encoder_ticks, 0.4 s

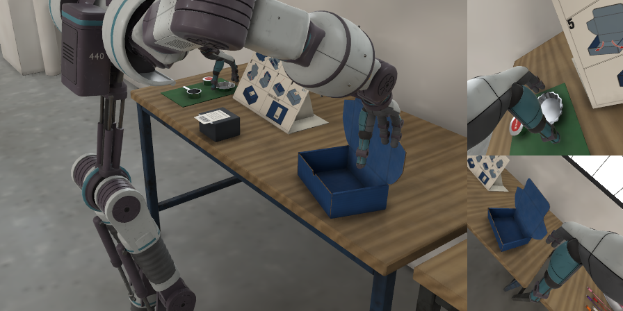R joints 51 120 -65 126 107 -25 -15, 383 -557 1107, 0 0 -100, 96 29 0, 119, tips 21 -14 151, 30 130 153, 6 131 155. L joints 36 48 -16 67 46 -52 5, 744 642 838, 0 0 -100, -98 -19 0, 116, tips 22 10 152, 30 -126 155, 5 -127 154. Torso joints 556. Base. Camera -579 -1381 1741, 49 73 -47, 82 -57 -2
2629,3410,1304,3485,3267,1760,1880,119,21,-14,151,30,130,153,6,131,155,2456,2590,1871,2807,2576,1455,2100,116,22,10,152,30,-126,155,5,-127,154,556,0,0,2048

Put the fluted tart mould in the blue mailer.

2628,3409,1304,3485,3268,1760,1880,119,21,-14,151,30,130,153,6,131,154,2455,2584,1869,2797,2574,1466,2095,110,21,4,154,30,-123,155,5,-124,154,557,0,0,2048
